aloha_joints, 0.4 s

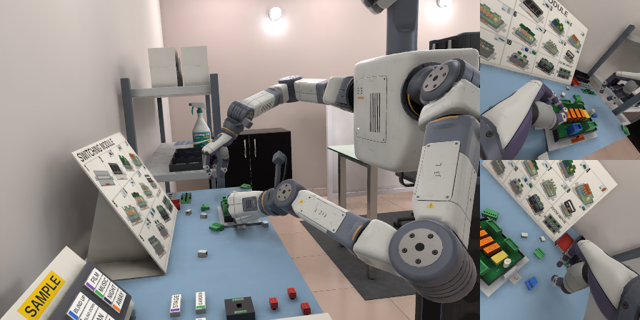R joints 111 72 -122 119 64 -47 43, 516 -297 98, 0 0 -100, 97 25 0, 9, tips 15 30 124, 15 64 125, 6 44 74, -10 40 66, -21 39 60. L joints 33 35 -66 117 7 -30 114, 467 -76 61, 0 -93 -37, -100 0 -1, 0, tips 16 -37 124, 16 -58 126, 6 -44 66, -10 -42 59, -21 -41 54. Torso joints 635. Base. Camera 560 860 351, -11 -98 -18, -99 12 -6
[0.571, 0.604, -1.152, 2.035, 0.121, -0.518, 1.998, 0.00, 0.016, -0.037, 0.124, 0.016, -0.058, 0.126, 0.006, -0.044, 0.066, -0.010, -0.042, 0.059, -0.021, -0.041, 0.054, 1.932, 1.262, -2.123, 2.082, 1.125, -0.817, 0.756, 0.10, 0.015, 0.030, 0.124, 0.015, 0.064, 0.125, 0.006, 0.044, 0.074, -0.010, 0.040, 0.066, -0.021, 0.039, 0.060, 0.635, 0.000, 0.000, 0.000]

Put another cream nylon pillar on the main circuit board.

[0.564, 0.601, -1.151, 2.028, 0.115, -0.511, 1.996, 0.00, 0.016, -0.040, 0.123, 0.016, -0.055, 0.125, 0.006, -0.044, 0.067, -0.010, -0.042, 0.059, -0.021, -0.041, 0.054, 1.932, 1.262, -2.123, 2.082, 1.125, -0.817, 0.756, 0.09, 0.014, 0.030, 0.124, 0.015, 0.064, 0.125, 0.006, 0.044, 0.074, -0.010, 0.040, 0.065, -0.021, 0.040, 0.060, 0.635, 0.000, 0.000, 0.000]
